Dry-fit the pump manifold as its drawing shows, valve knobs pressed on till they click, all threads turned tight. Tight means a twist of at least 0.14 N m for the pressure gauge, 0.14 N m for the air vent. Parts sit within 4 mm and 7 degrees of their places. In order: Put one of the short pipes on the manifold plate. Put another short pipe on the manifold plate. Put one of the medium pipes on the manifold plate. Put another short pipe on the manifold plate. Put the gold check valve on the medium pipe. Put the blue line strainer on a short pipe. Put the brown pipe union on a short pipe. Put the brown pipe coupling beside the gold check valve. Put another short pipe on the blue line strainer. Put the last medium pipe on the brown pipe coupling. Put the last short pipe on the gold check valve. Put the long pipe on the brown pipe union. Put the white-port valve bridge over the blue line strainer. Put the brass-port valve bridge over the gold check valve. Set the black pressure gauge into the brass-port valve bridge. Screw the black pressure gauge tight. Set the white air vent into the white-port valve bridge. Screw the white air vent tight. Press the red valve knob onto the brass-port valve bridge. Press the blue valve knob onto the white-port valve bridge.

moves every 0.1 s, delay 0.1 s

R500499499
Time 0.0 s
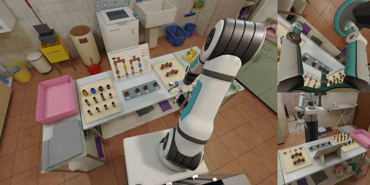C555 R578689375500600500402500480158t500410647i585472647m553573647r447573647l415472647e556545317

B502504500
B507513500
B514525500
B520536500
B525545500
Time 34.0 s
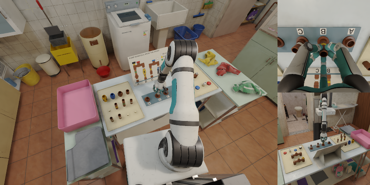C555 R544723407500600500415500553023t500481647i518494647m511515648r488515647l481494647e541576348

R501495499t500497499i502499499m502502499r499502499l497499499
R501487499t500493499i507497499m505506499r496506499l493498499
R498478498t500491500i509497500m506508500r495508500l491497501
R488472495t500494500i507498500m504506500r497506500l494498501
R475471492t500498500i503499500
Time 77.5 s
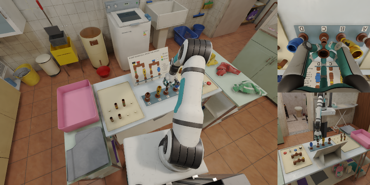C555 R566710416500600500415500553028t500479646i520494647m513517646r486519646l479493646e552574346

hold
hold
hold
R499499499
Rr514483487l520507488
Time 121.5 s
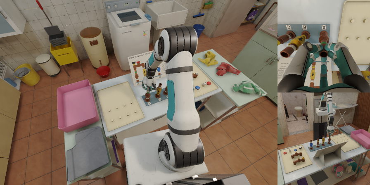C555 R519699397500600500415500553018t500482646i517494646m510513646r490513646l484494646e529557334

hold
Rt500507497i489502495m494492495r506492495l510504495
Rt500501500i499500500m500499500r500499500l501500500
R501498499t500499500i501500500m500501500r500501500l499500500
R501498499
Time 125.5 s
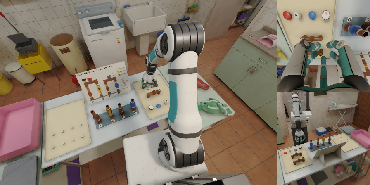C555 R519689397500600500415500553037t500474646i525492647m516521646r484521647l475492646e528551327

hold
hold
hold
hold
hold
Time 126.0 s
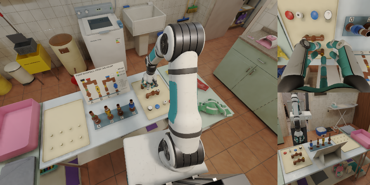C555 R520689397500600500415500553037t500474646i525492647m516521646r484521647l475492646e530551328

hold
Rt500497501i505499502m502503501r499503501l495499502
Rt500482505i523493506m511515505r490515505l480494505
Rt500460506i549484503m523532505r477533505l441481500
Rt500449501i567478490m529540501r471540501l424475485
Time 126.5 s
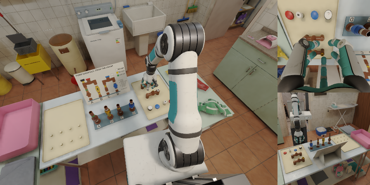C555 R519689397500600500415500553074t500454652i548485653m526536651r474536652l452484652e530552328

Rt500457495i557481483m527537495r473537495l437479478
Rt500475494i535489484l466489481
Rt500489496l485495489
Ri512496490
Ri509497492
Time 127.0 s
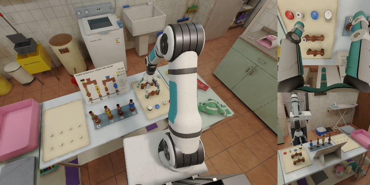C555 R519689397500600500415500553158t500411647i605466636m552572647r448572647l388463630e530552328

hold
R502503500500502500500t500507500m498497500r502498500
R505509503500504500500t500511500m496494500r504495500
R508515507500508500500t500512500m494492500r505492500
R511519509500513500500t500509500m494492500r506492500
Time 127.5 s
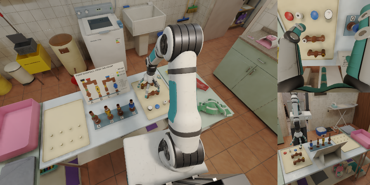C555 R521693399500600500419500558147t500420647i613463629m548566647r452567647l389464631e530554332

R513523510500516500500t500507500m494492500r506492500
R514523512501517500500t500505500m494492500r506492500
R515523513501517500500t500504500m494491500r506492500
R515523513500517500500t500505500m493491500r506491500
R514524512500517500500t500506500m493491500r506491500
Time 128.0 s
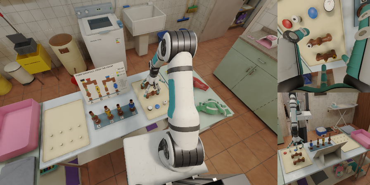C555 R527705405500600500438500579122t500429647i613463629m540555647r460556647l389464631e532562339

R512524510501517500500t500507500m493491500r506491500
R509524507501514500500t500508500m493491500r506491500
R506523504501511500500t500508500m493491500r506491500
R503520501501507500500t500508500m493491500r507491500
R501515500t500508500m493490500r507491500
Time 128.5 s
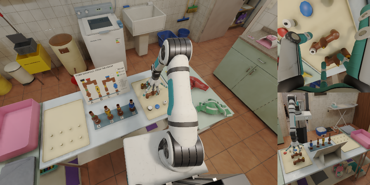C555 R532718410500600500461500592092t500441647i613463629m530541647r469542647l389464631e535573347

R500509499t500509500m497495500r507491500
R500504499t500510500m497495500r504495500
Rt500510500m498497500r503496500
Rt500510500
Rt500503499i499500501m497496499r503496499
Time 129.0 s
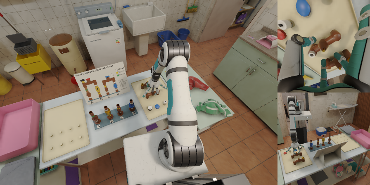C555 R532722410500600501462500592066t500457647i613463629m523532647r477532647l389464631e535577349

Rt500501500i501500500m499499500r500499500
Rt500502500
R500499499t500506499i499501502m498497499r502497499l499500499
Rt500503500i499500501m501501500r500501500l498500498
Rm501501500
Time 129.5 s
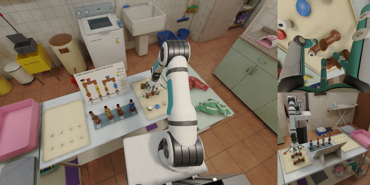C555 R532722410500600501462500592059t500462646i613464629m522530646r478530647l389464631e535577349

Rr499502500l497499497
hold
R501501499t500501500i501500499m499499500r501498500l498499498
R501513499t500505500m497496500r503496500l498499498
R502525500r503496500
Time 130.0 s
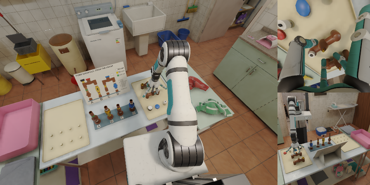C555 R532724410500600501462500592058t500463647i612464630m522530646r478530647l389464631e535579350

R502528500t500505500m497496500r503496500
R501521500t500505500m497496500r503496500
R501511498t500505500m497496500r503496500
Rt500505500m497496500r503496500
Rt500505500m497496500r503496500
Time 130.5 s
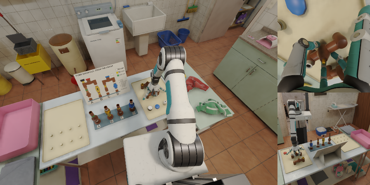C555 R532734410500600500462500592044t500471647i611464631m518525647r482524647l388464630e535586353

Rt500505500m497496500r503496500
Rt500505500m497496500r503496500
Rt500504498m498497498r502497498
Rt500511494i499500501m494492495r506491495l502501501
Rt500518489i496501503m490487491r510486491l505502504
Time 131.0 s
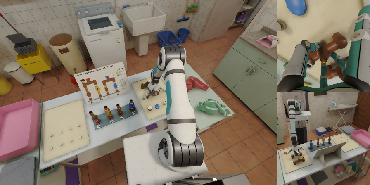C555 R532733410500600501462500592037t500474647i611464631m516522647r484521647l388464630e535586353

R500497500t500519489i493502506m490485491r511485491l507502506
R500489500i494502505l505502504
R499478498i494502505l503501502
R493467493i495502504l502501502
R484459487
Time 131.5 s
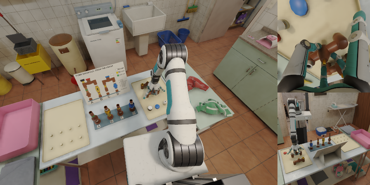C555 R532728409500600501462499592034t500476645i603466638m515521646r485521646l400468640e534582351

R477457482
R473458479
R470460477i499500501l501500501
R467462476
R465465475
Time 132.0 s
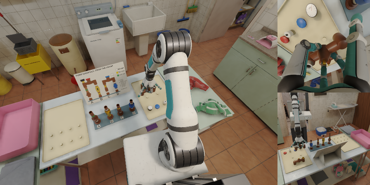C555 R518706399501600501462499592034t500476645i600468640m515521646r485521646l400468640e528563339

R464468473
R464471472
R463472472
R462473472499500501500
R461475471
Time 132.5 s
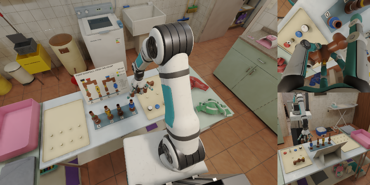C555 R495688383501600501462499592034t500476645i600468640m515521646r485521646l402468641e519548321

R461478470
R462481471
R466489474
R471498479
R480508485
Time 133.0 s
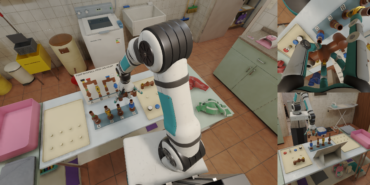C555 R477681371500600501462500592034t500476645i600468640m515521646r485521646l402468641e514543312

R489515491
R496514496
R500510498
hold
R502500499
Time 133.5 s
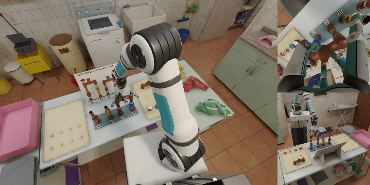C555 R472687367500600500462500592034t500476645i600468640m515521646r485521646l402468641e509546313

hold
hold
R501508499501499500500
R501517499502498500500
R501518499
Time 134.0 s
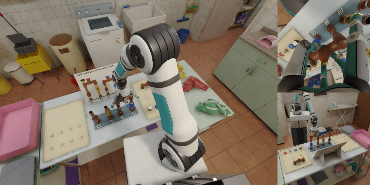C555 R472691367500600501461499592034t500476645i600468640m515521646r485521646l402468641e507548315

R501513500
R501510499
R502509499
R501509499
R501507499
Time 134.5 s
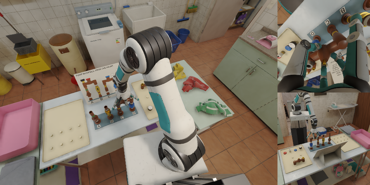C555 R472698367500600502460498592034t500476645i600468640m515521646r485521646l402468641e505551318

R501504499
hold
hold
Rt500509496m495492496r505493496
Rt500499500m500499500r500499500l499500500
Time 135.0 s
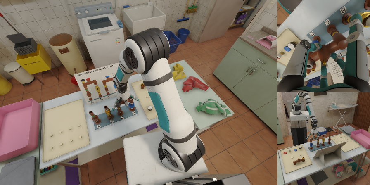C555 R472699367500600502460498592034t500476645i600468640m515521646r485521646l402468641e505552319

R502498499m500501500r500501500
Rm500501500r500501500
R501498499t500500499m500501500r500501500
R501495500m501501500r499501500l501500501
R501485500499500500500t500495500i501500499m503504500r497504500l500500501
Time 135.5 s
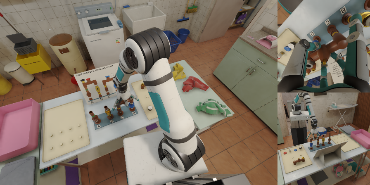C555 R472698367500600502460498592039t500474645i600468640m516523646r484523647l402468641e505551319

R502475501t500490501i507498495m505507500r494507500l493497495
R507472507499500500500t500489501i508497494m506508500r494508500l490497492
R513474516i508497494m504505500l492497494
R521479529i505498496l494498495
R528485539i504499496l494498494
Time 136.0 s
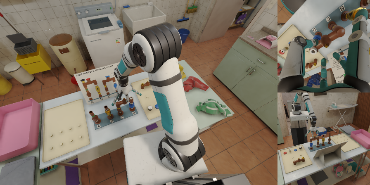C555 R477686375500600500460500592060t500462646i608465634m522531646r478531647l393465634e512547316

R532495543t500499500i504499496l495498495
R532503544500501500500i504499496l496499496
R531510543
R530514542
R530518541
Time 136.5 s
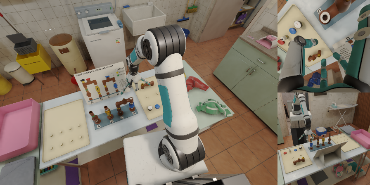C555 R492687396500600499461500592061t500461646i612464629m522531646r477531647l388464629e517552326

R530520540501501500500
R530521540
R529522540
R528524539
R528525538501501500500
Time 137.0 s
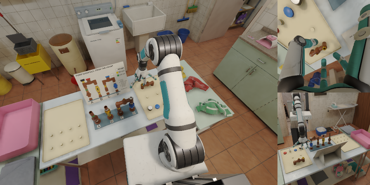C555 R507699418500600499462500592062t500461646i612464629m522531646r477531647l388464629e523568342

R527527537
R525529535
R519531527
R513530518
R507523508
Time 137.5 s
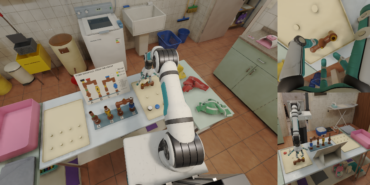C555 R519715436500600499462500593062t500461646i612464629m522531646r477531647l388464629e528590354

R502515502
R500507499
hold
hold
hold
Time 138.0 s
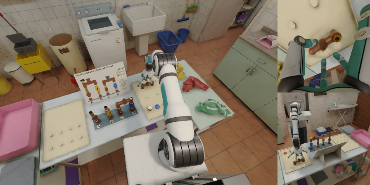C555 R520721438500600500462500593062t500461646i612464629m522531646r477531647l388464629e529598356

R502514499t500503500m498497500r502497500
R503527498t500504500m497496500r503496500
R503529498t500504500r503496500
R501521499t500504500m497496500r503496500
R501511498t500504500m497496500r503496500
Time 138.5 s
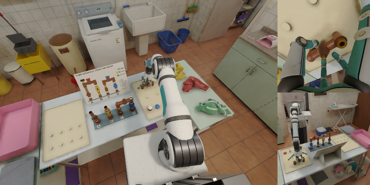C555 R521732437500600500462500593053t500465646i613464629m520528646r480528647l388464629e529605357

R500503499t500504500m497496500r503496500
Rt500504500m497496500r503496500
Rt500504500m497496500r503496500
R501499499t500504500m497496500r503496500
Rt500504500m497496500r503495500
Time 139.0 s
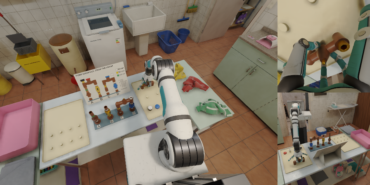C555 R521734437500600500462500593039t500471646i613464629m516522647r484522647l388464629e529607358

Rt500504500m500499500r500499500
Rt500506497i498500502m496495497r504494497l502500502
R501497499t500514493i496501504m492489493r508489493l504501504
R501488499t500519489i494502505m489484490r512484490l506502505
R499477498i494502505m489485491l506502505
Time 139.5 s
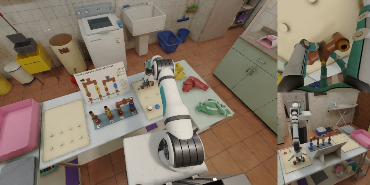C555 R521733437500600500462500593034t500474646i610464631m514520646r485520647l390464631e529607357

R492467491t500519490i494502505l506502505
R483461482i494502505l506502505
R474461474i494502504l506502504
R468466469i494502504l506502504
R465470467i494502504l506502504
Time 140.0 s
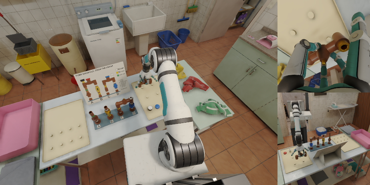C555 R512715429500600501462499593034t500475646i601467639m514520646r486520646l399467639e526588353

R464473465i493502504l507502504
R464475464
R464475464
R463476464i497501502l504502502
R463477464i497501502l504502502
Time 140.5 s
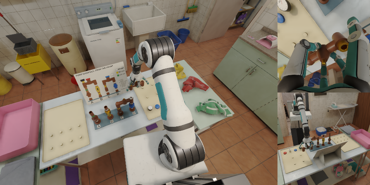C555 R492702411500600501462499593034t500475646i593469643m514520646r486520646l407469643e516570341

R463477464
R463477464i499500500m488486491
R464477464
R464477464
R463478464i499501500r512485490l501500500
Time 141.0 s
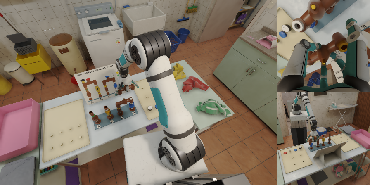C555 R470689389500600501463499593034t500475646i591470645m514520646r485520646l410471645e507556325

R463478464
R463479463
R463479463
R463480463
R463481463
